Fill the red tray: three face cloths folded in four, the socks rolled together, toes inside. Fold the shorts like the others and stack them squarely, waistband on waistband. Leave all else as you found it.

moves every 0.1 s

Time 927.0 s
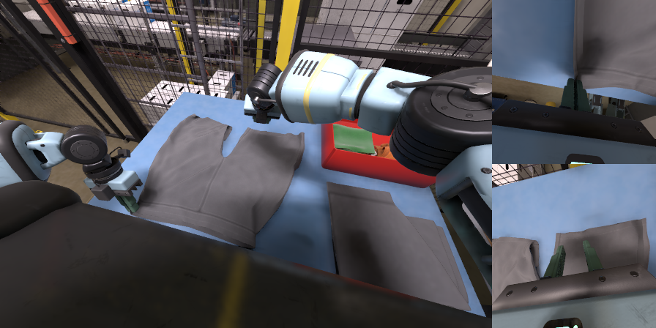C555 R518597375505587549599503484035e564530291 L420615297506595468599489487004e360540267 E514554

L505500499 B500505500
L506500498 B500506500
L507500498 B500507500
L508500498 B500508500
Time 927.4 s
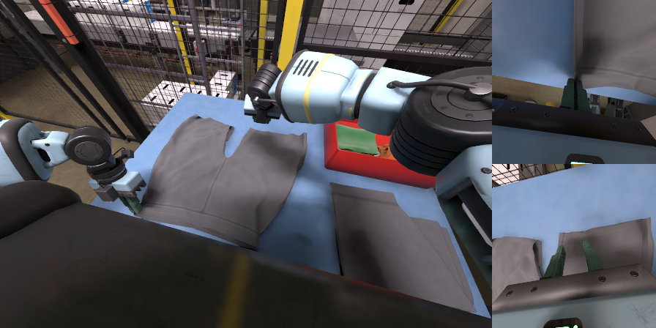C555 R518597375505587549599503484035e564530291 L423615296506595468599490487004e362537270 E514554

L508500498 B500509500
L509500498 B500510500
L510500497 B500510500
L511500497 B500511500
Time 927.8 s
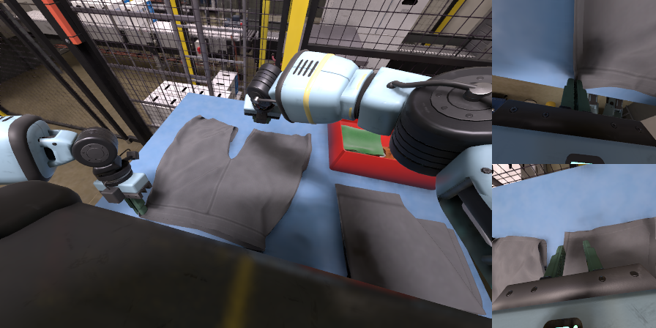C555 R518597375505587549599503484035e564530291 L427615295506595468599490487004e364533275 E514554

L512499497 B500512500
L512499497 B500512500
L512500497 B500513500
L513500497 B500514500
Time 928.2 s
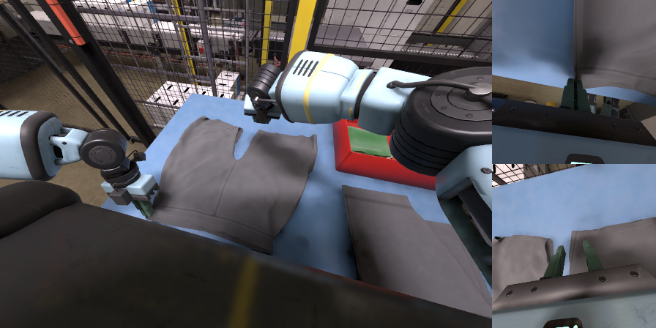C555 R518597375505587549599503484035e564530291 L433615293506595468599490487004e368528281 E514554

L514500497 B500514500
L515500496 B500515500
L515500496 B500515500
L515500496 B500516500
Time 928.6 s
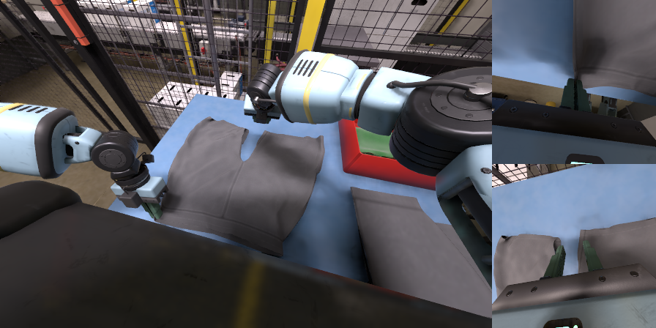C555 R518597375505587549599503484035e564530291 L439615292506595468599490487004e373524288 E514554

L516500496 B500516500
L516500496 B500516500
L516499496 B500516500
L516499496 B500517500
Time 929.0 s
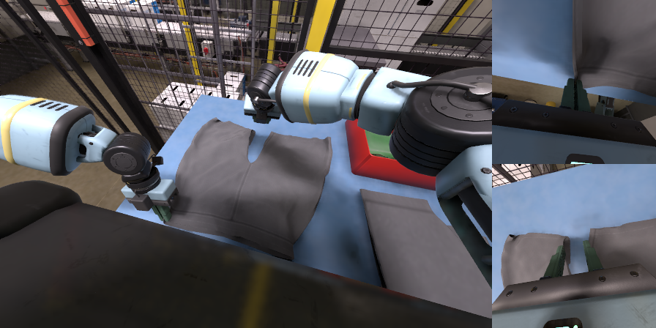C555 R518597375505587549599503484035e564530291 L446615290506595468599490487004e380521295 E514554

L516500496 B500517500
L516500495 B500517500
L517500496e515500513 B500517500
L517500496499500500500 B500517500
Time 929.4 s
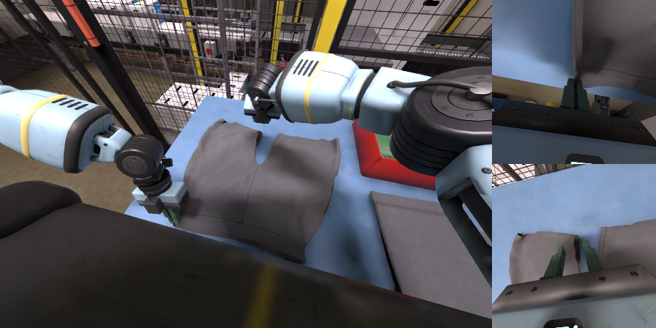C555 R518597375505587549599503484035e564530291 L454615288506595468599490487004e387519301 E514554

L517500495 B500517500
L517499496 B500517499
L516500496 B500517499
L516500496 B500516500
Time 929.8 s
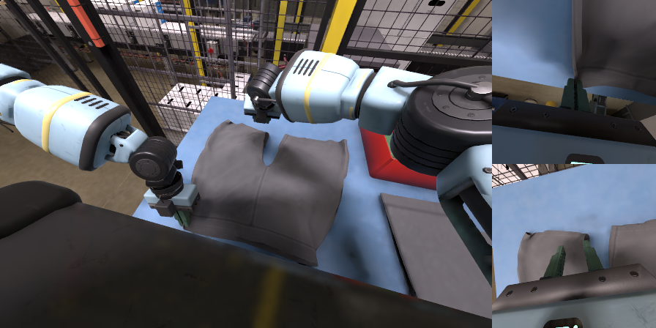C555 R518597375505587549599503484035e564530291 L461615286506594468599490487004e395518307 E514554

L516500496 B500516501
L516500496 B500516500
L515500496 B500515500
L514500496 B500515500
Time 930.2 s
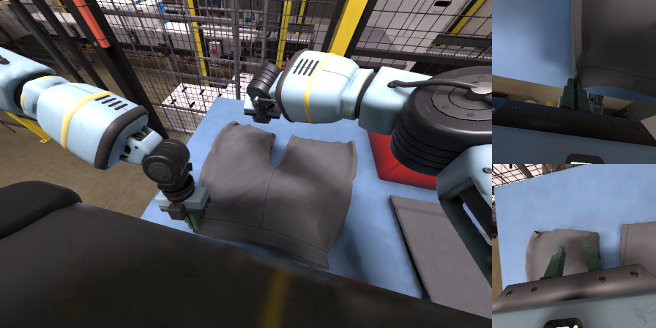C555 R518597375505587549599503484035e564530291 L468615284506594468599490487004e403518311 E514554

L514499496 B500515500
L514500497 B500514500
L513500497 B500513500
L513500497e513504505 B500513500
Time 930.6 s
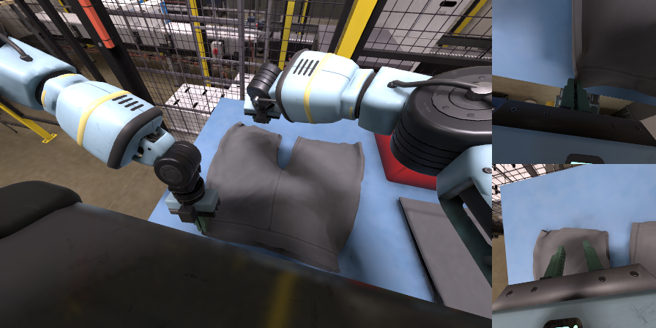C555 R518597375505587549599503484035e564530291 L474615283506594468599490487004e410517314 E514554

L512500496 B500512500
L510499497 B500511500
L511499498 B500511500
L510501497 B500510500
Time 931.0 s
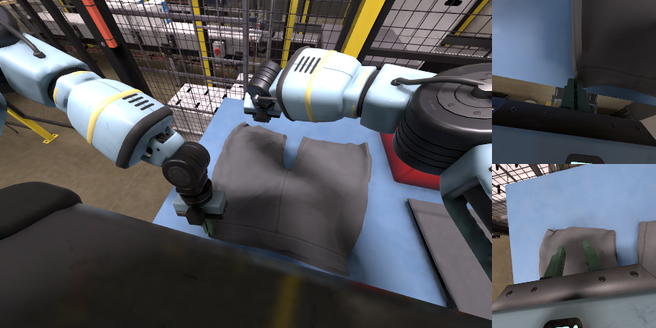C555 R518596375505587549599503484035e564529291 L479614281506594468599490487004e415517316 E514554

L509500497e505506504 B500509500
L508499498e502511503 B500508500
L507500498e501511503 B500508500
L506501498e501512502 B500507500
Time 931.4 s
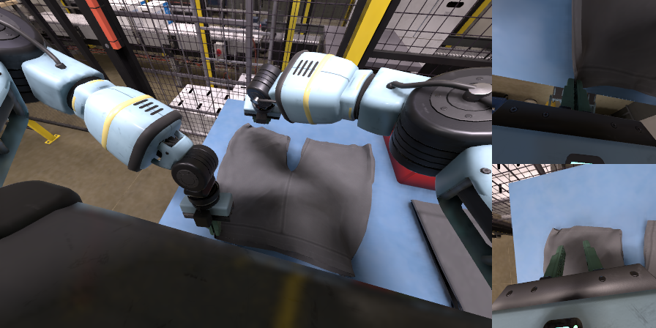C555 R518597375505587549599503484035e563530291 L482615281506594468599490487004e417522318 E514554

L505500499e500507502 B500506500
Re501501500 L505500499e501506501 B500505500
L504500498e502507501 B500504500
L503500499e500503501
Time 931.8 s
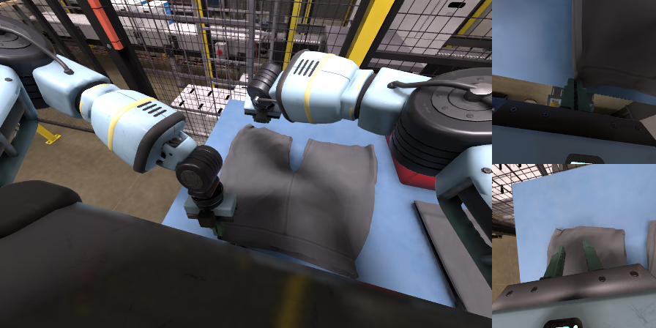C555 R518597375505587549599503484035e564530291 L484615281506595468599489487004e417525319 E514554

L501501499e499503501 B500502500
Le500502500
L500499500
hold
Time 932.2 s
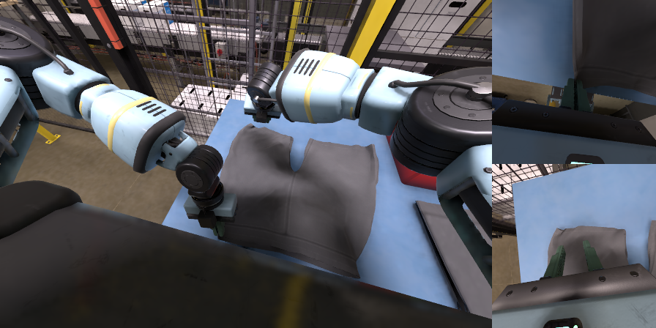C555 R518597375505587549599503484035e564530291 L485615280506595468599489487004e417525319 E514554

hold
hold
hold
R496502504503499499500 L500500500499499494500
R493504507506498498500 L499499500498498488500
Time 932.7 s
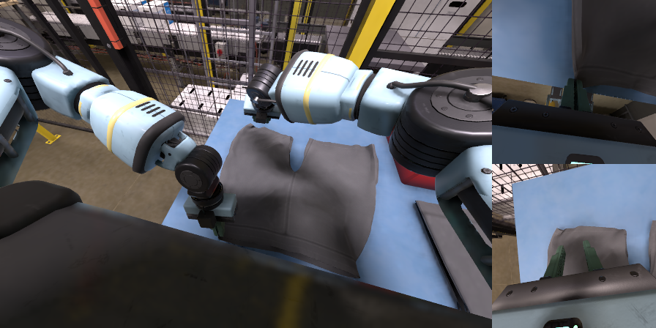C555 R517597376505586551599503484035e562531291 L485615280509594467598486488004e414526318 E514554

R491506508507497498500 L498499500498497487500
R490505508507497498500 L499500501498497487500
R491505508507497498500 L499500501497498486500
R492504509507497498500 L499499501497498486500e469510485
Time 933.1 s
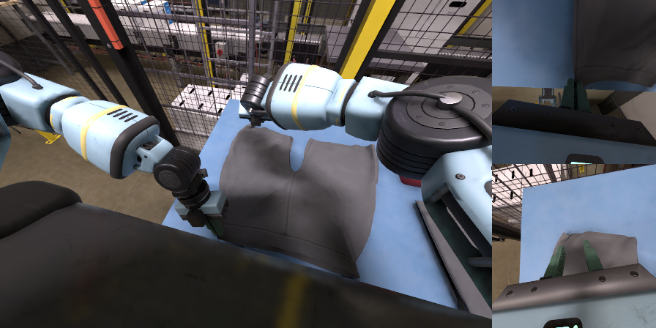C555 R513600379506580560599501489035e559533291 L484615280530589464594466492004e400531313 E514554

R491505509507497499500 L499499500498497486500e476504486
R492505507507497499500 L499499500498497487500e481502487
R495503504
L500500500500500498500
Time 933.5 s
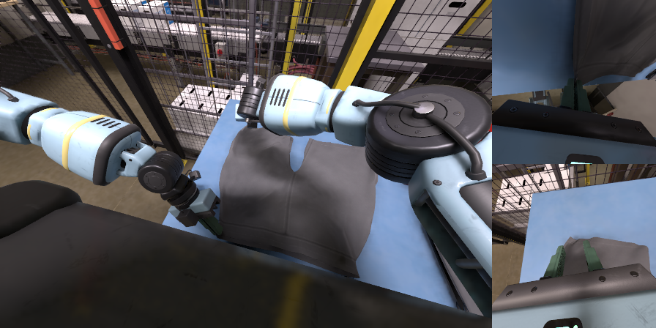C555 R510602383504574567600500493035e556535291 L484615281545581463587450497004e392533308 E514554

hold
L500500500
hold
hold
L501500500
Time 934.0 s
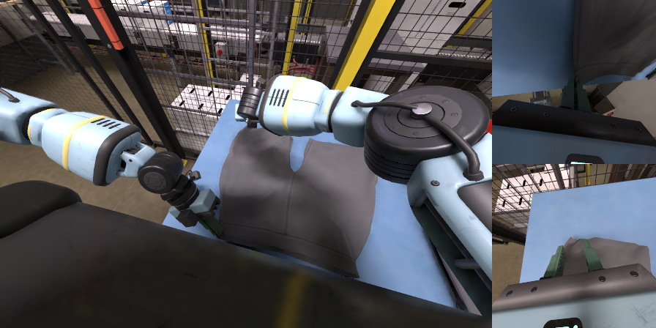C555 R510602383504574567600500493035e556535291 L484615281545581463586450496004e392533308 E514554

hold
L501500500
hold
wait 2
L502500500 B500502500
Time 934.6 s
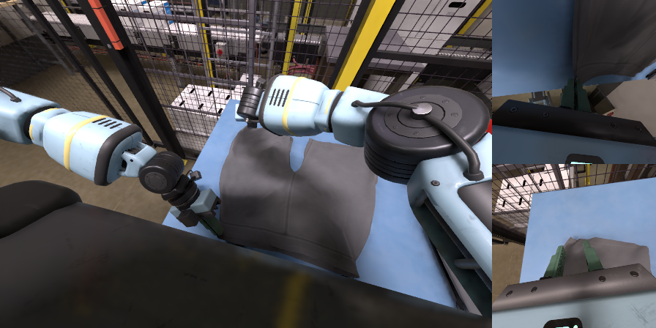C555 R510602383504574567600500493035e556535291 L484615281545581463587450496004e392533308 E514554

L506499499 B500505500
L509500499 B499508501
L510500499 B499511501
L511500498 B499513501
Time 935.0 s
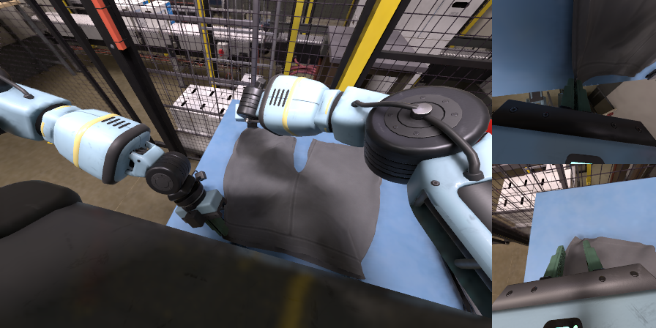C555 R510602383504574567600500493035e556535291 L489615280545581463587450496004e397532311 E514554

L512500497 B499513501
L512500498 B499512501
L510499498 B500509500
L506500498 B500506500
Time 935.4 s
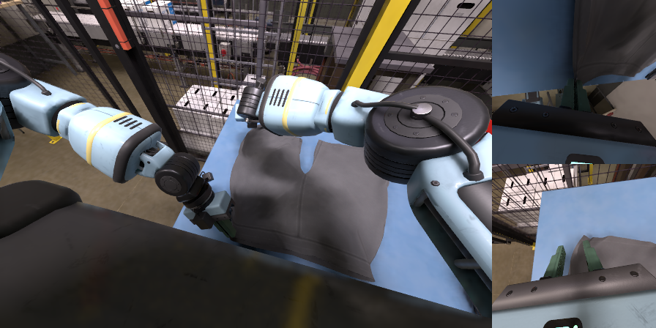C555 R510602383505574567600500493035e556535291 L493615279545581463586450496004e403532314 E514554

L503500499
L501500500
hold
hold
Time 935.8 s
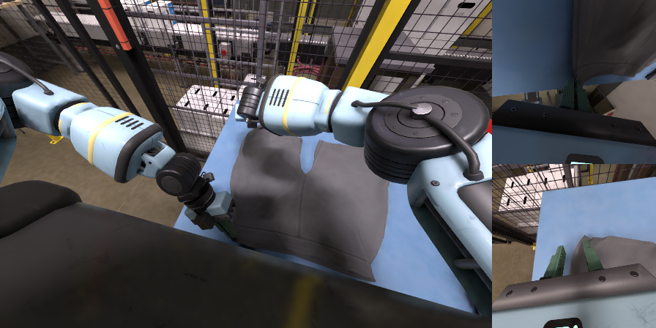C555 R510602383504574567600500493035e556535291 L494615279545581463587450496004e403532315 E514554

hold
R502509504501499499500
R504518508503499498500
R505522510504499498500e497525499
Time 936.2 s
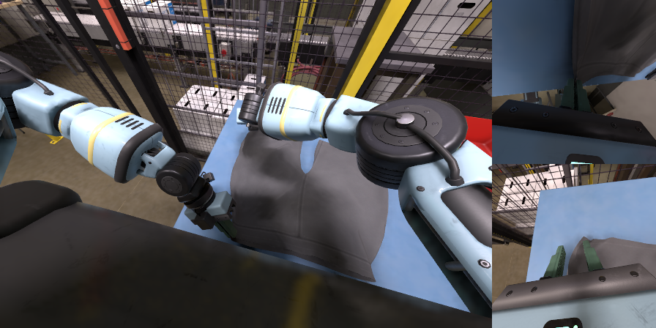C555 R511607385505572569600499494035e555539291 L494615279545581463587450496004e403532315 E514554

R505521509504498498500
R503521505
R500519502
R499520500
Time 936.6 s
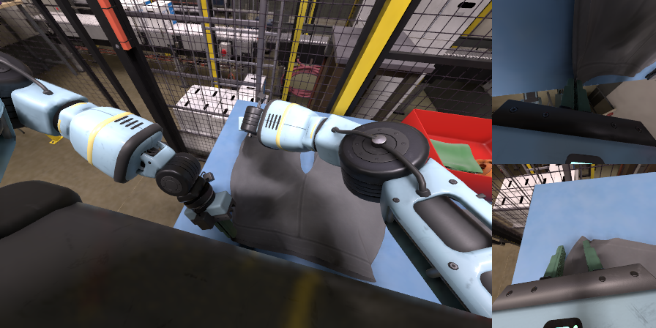C555 R512616387505571570600497496035e553548291 L494615279545581463586450496004e403532315 E514554

R500518500e496520496
R500511500e498515497
R501504500500500500490
R501501500500500500490
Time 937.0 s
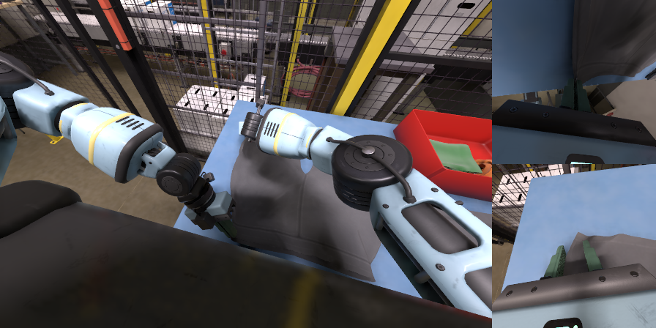C555 R512620387505571571600497496027e551553290 L494615279545581463586450496004e403532315 E514554

R502501500500501500490
R501501500500500500493
R501501500500500500490
R502501500500500501493
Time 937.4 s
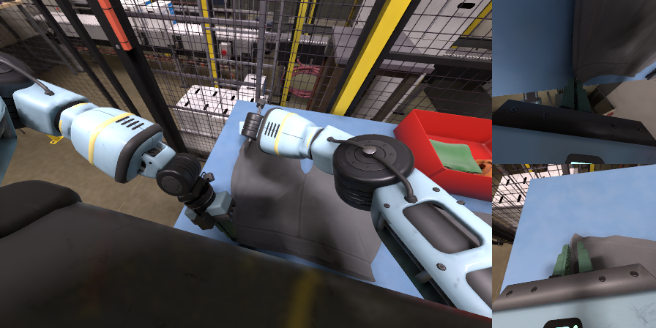C555 R513620387505570571600497495012e552553290 L494615279545581463586450496004e403532315 E514554

R502501500499500501493
R502501500499500500500
R502501500
R502501500
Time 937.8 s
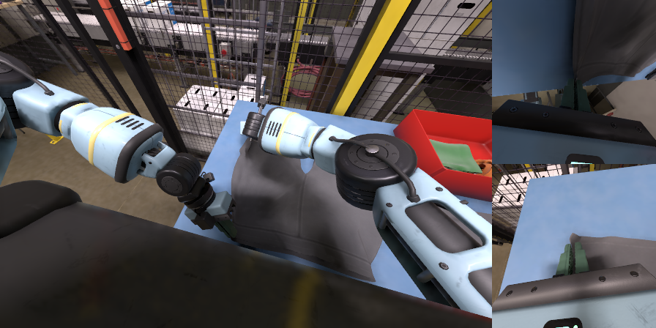C555 R514620387505571571600498495007e553553290 L494615279545581463586450496004e403532315 E514554

R502501500
hold
hold
hold
R500495500
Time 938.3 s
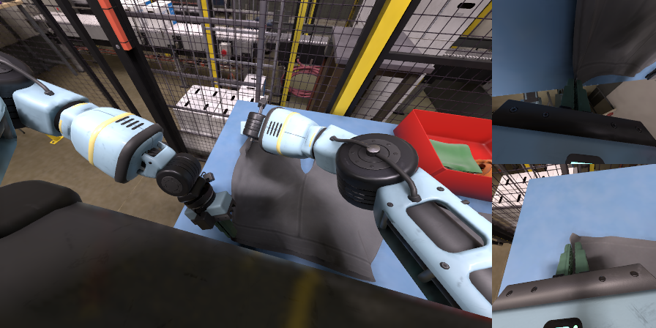C555 R514620387505571571600498495007e553553290 L494615279545581463586450496004e403532315 E514554

R500489500
R499485501500500500495
R498485500
R498486500
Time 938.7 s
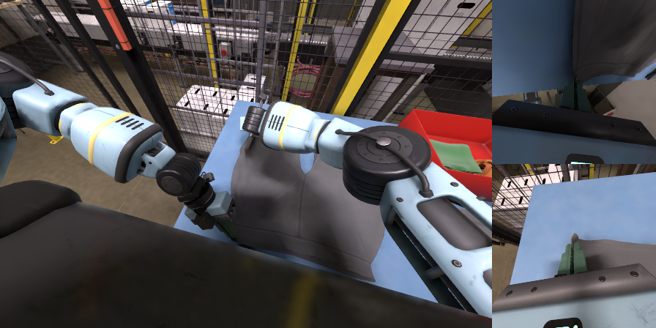C555 R513614387505571570600498495003e555549291 L494615279545581463586450496004e403532315 E514554

R499487501
R500492501
R500497500
hold
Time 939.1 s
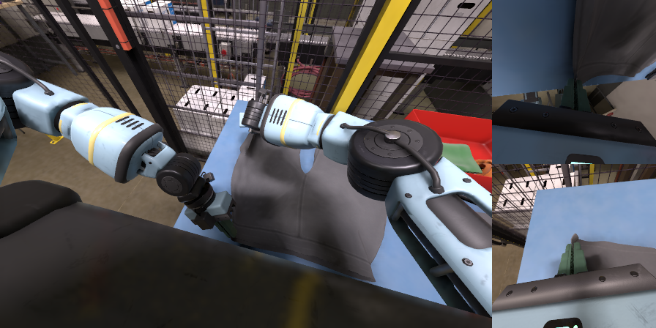C555 R513611387505571570600498495003e555547291 L494615279545581463586450496004e403532315 E514554

hold
R501489500 L501495500500500498500
R501478499501501501500 L502490499499500497500
R500474498 L503488499499499496500
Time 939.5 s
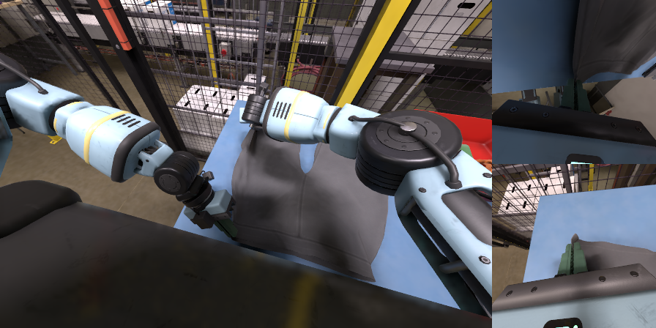C555 R513604387505570571600499494003e557543291 L494612279548580463585447497004e402532314 E514554

R500475498 L503489499499499496500
R501475498501501500500 L502489499499500496500
R501475498501501501500 L502489499499500496500
R500475498 L502489499499499496500
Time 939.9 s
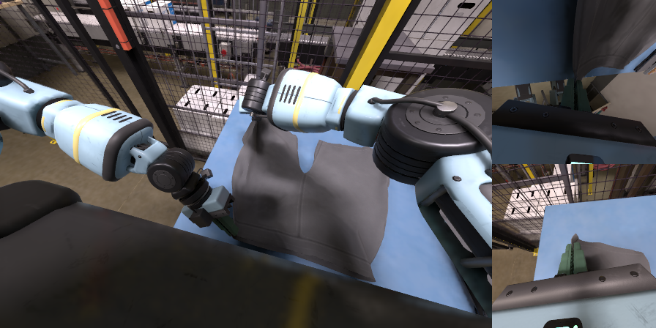C555 R514593386505570572600500493003e561536292 L495607279553576462582442498004e398531312 E514554

R502475498500501501500 L503489499500499496500
R506476497501501501500 L504489499499500496500
R511477496502501501500 L505490498498500496500
R514478495502502500500 L506490498498500496500
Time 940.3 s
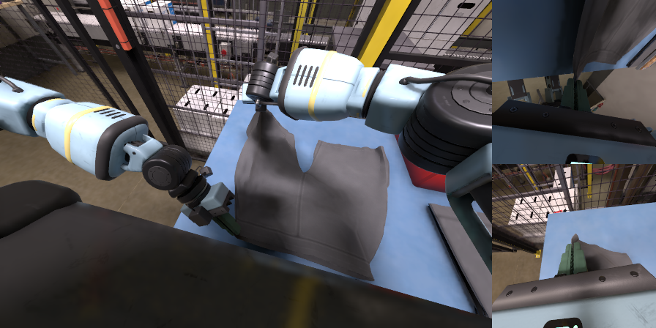C555 R517583384506568573600501492003e566529291 L497603278558572461578438500004e396531311 E514554

R514478495502502500500 L506490498499500496500
R514477495 L506490498499500497500
R514477495502501500500 L506490498498500497500
R514477496502502501500 L506490498498500496500
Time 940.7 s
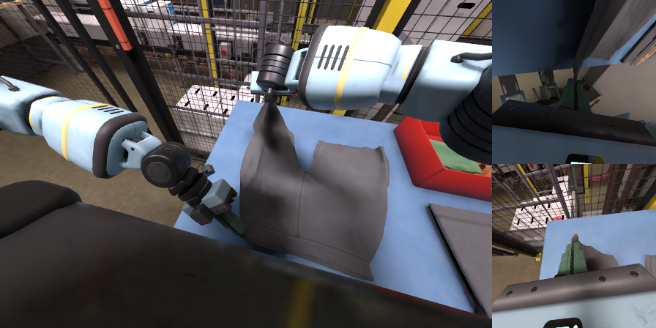C555 R523573382507566575599501490003e573522289 L500598277561568460575434501004e396531311 E514554

R514478496502502501500 L506490499499499496500
R514478495502502500500 L506490498499499497500e502494501
R513479495 L506491498498500497500e503495501
R508487497501501500500 L504494499
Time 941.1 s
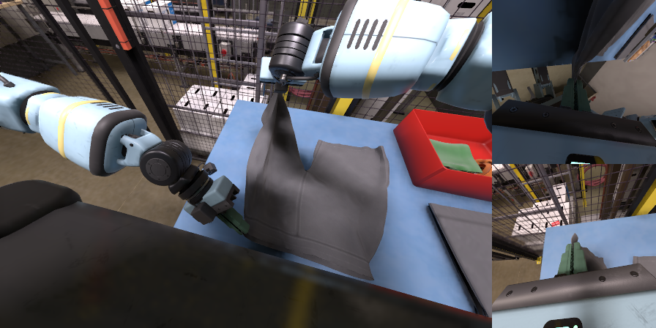C555 R529564380508564576599502487003e580517287 L502594277565564459572430503004e396530311 E514555

L501498501500500499500
hold
hold
hold
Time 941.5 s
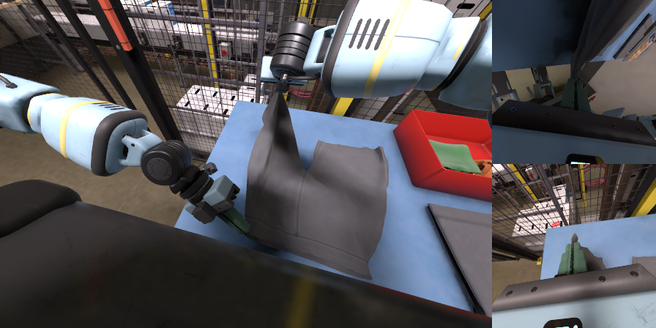C555 R529564380509564576599502487003e580516286 L503595277565564459571430503004e396530311 E514554

hold
R501499501
hold
hold
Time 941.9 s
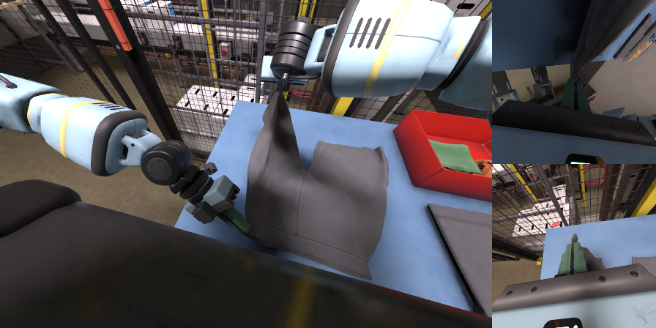C555 R529564380508564576599502487003e580516286 L503595277565564459571430503004e396530311 E514554

hold
L500500499
hold
hold
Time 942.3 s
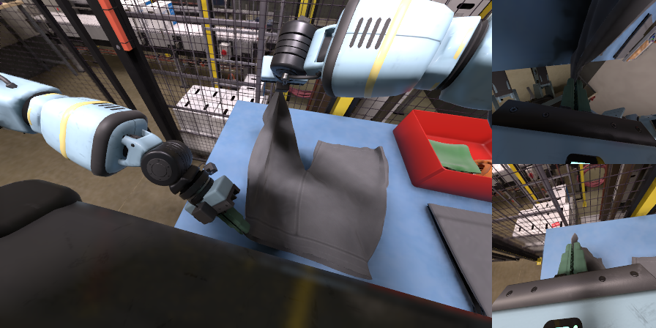C555 R529564380508564576599502487003e580516286 L503595277565564459571430503004e396530311 E514554

hold
hold
hold
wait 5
B500499500
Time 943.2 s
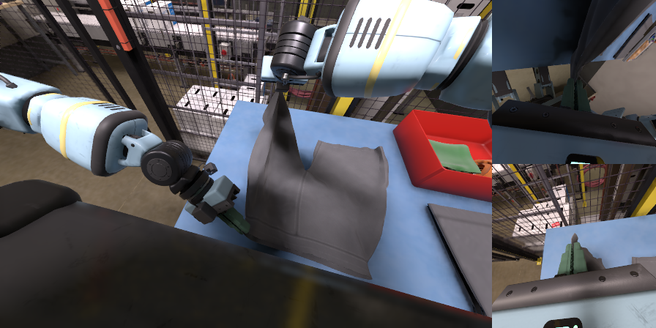C555 R529564380509564576599502487003e580516286 L503595277565564459571430503004e396530311 E514554

B500497500
B500493500
B500488500
B500484500
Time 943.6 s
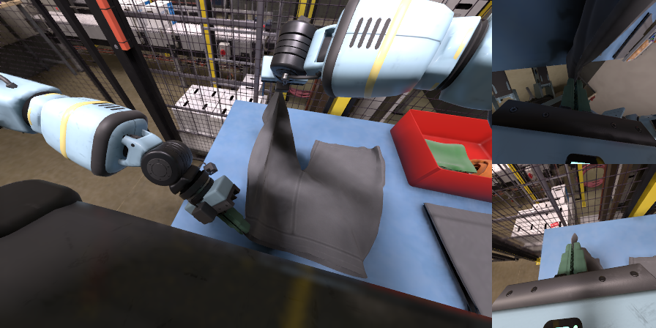C555 R529564380509564576599502487003e580516286 L503595277565564459571430503004e396530311 E514554

B500481500
B500477500
B500474500
B500471500
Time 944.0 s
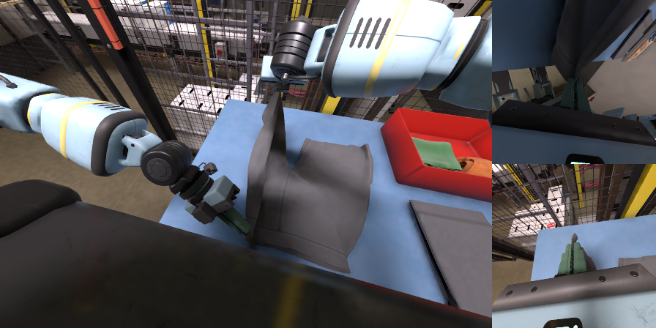C555 R529564380509564576599502487003e579516287 L503595277565564459571430503004e395530311 E514554

B500468500
B500466501
B500465501
B500464500
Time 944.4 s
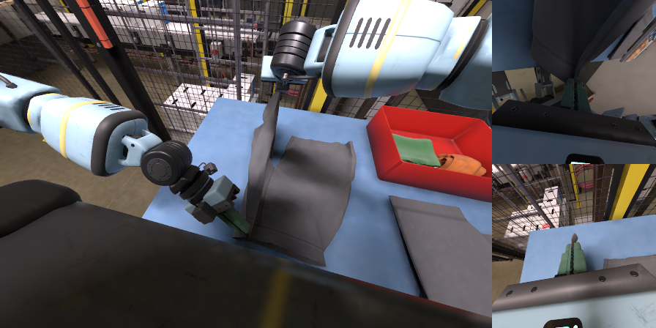C555 R529564380508564576599502487003e578516287 L503595277565564459571430503004e394530311 E514554

B500463500
B500462500
B500463500
B500464500
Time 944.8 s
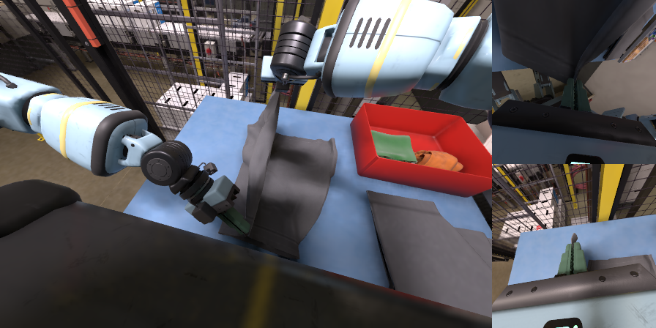C555 R529564380508564576599503487003e578516287 L502595277565564459571430503004e394530311 E514554

B500465500
B500467500
B500469500
B500472501
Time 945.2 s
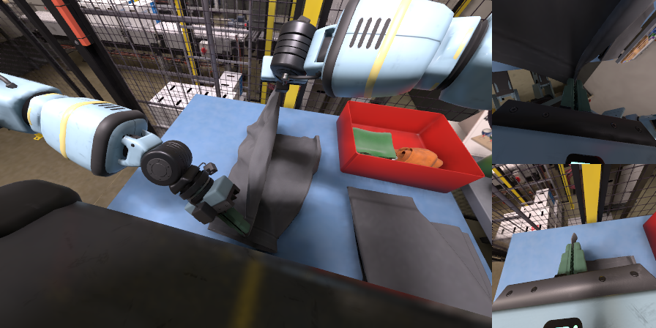C555 R529564380508564576599503487003e579516287 L502595277565564459571430503004e394530311 E514554

B500475501
B500478500
B500481500
B500485500
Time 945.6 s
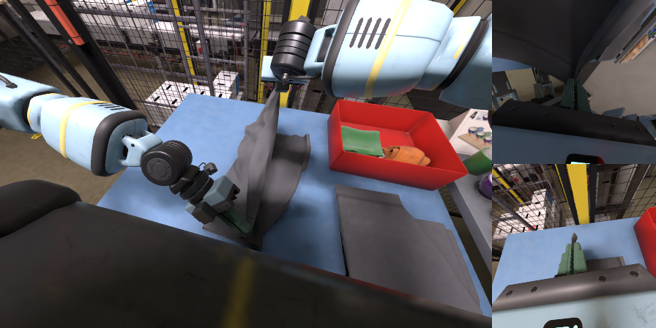C555 R529564380508564576599503487003e579516287 L502595277565564459571430503004e395530311 E514554

B500490500
B500494500
hold
hold
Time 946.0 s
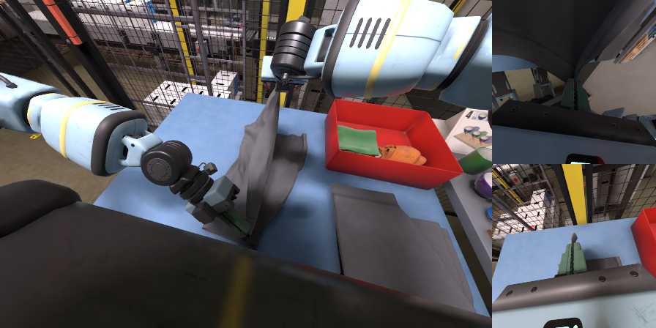C555 R529564380508564576599503487003e580516286 L503595277565564459571430503004e396530311 E514554

hold
hold
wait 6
R501501500 L500501500
R507508498498501499500 L501504500501500501500
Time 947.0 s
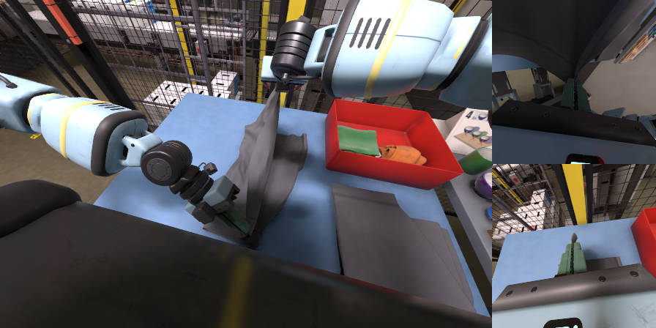C555 R529564380508564576599502487003e580516286 L503595277565564459571430503004e396530311 E514554

R513516496495502499500 L502507499501500503500
R516519495494502499500 L503508499501501504500
R516519495494502499500 L503509500501501503500
R515519495494502498500 L502509500502500503500
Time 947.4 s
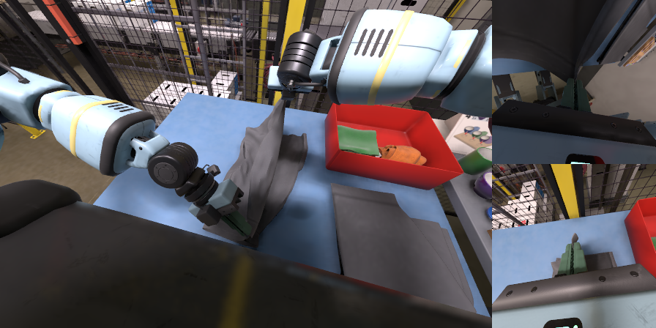C555 R536572378512570570599500484003e583518286 L503598277561568460575433501004e401528313 E514554

R515519496494502498500 L502509499502500503500
R516519496494502499500 L503508499501501504500
R517519495494502499500 L503508500501501504500
R516519495494502498500 L503509500502500503500
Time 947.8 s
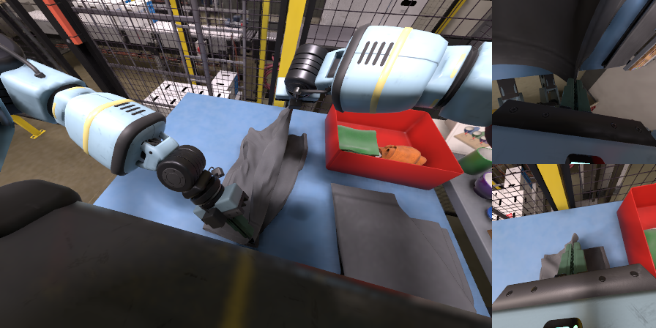C555 R543580376515576563598496481003e586522286 L505602277557572461578438499004e408525316 E514554

R515519495494502498500 L502509499502500503500
R513520496495502499500 L502509499501500503500e510502504
R512521498495502499500 L501510499500500503500e506510503
R511522498495502499500 L501510500500501503500e506510503
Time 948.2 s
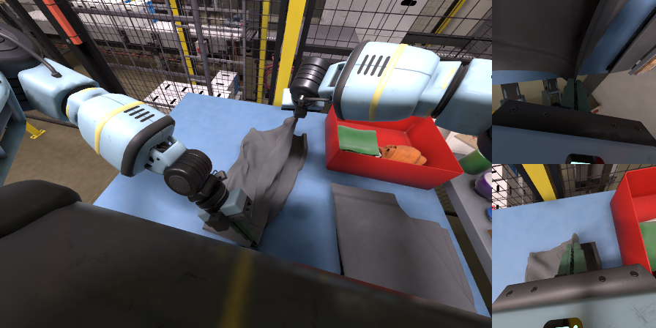C555 R549589374519581556597492479003e587526287 L505606276554575462581441498004e412526318 E514554

R510521499496501499500 L501509500501501503500e507506503
R511523498495501498500 L501509499501500503500e507505503
R512521498495502498500 L502509500501500503500e509504503
R511522498495502499500 L502510500501500503500e507508503
